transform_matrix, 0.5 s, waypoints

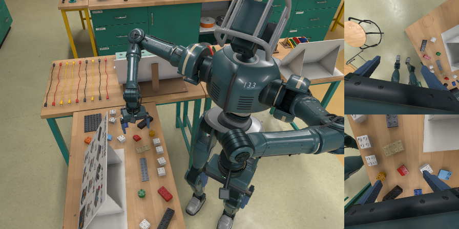R 270 -397 79, 1 4 -100, 78 -63 -2, 110. L 530 160 371, 0 0 -100, 0 -100 0, 110. Base. Camera 935 243 1044, -61 -39 -69, -55 84 1
right matrix: 0.626 0.780 0.011 0.270 0.779 -0.626 0.038 -0.397 0.036 -0.016 -0.999 0.079; gripper: 0.110
left matrix: 1.000 0.001 0.000 0.530 0.001 -1.000 0.000 0.160 0.000 0.000 -1.000 0.371; gripper: 0.110
base: 0.000 0.000 0.000

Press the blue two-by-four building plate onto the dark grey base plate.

right matrix: 0.699 0.715 -0.005 0.252 0.715 -0.699 -0.009 -0.417 -0.010 0.003 -1.000 0.072
left matrix: 1.000 0.000 0.000 0.530 0.000 -1.000 0.000 0.160 0.000 0.000 -1.000 0.371
